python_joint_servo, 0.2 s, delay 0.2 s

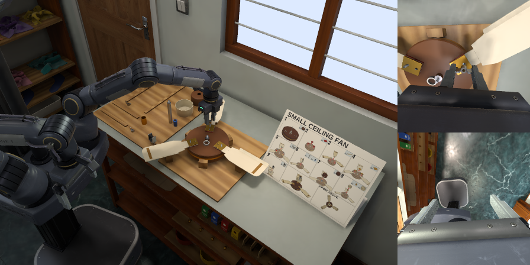R joints -4 7 15 90 -21 90 20, 395 -206 400, 0 0 -100, 0 -100 0, 110. L joints 2 57 -60 65 34 66 105, 519 497 123, -1 0 -100, 41 91 -1, 32. Torso joints 577. Base. Camera 948 -627 1201, -29 66 -69, 92 39 -1
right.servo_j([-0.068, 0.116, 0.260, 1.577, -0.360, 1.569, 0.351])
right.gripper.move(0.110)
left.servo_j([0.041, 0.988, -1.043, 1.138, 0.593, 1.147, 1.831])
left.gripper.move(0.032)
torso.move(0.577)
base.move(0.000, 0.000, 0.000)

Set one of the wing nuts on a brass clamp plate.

left.servo_j([0.043, 0.989, -1.039, 1.146, 0.597, 1.129, 1.823])
left.gripper.move(0.000)
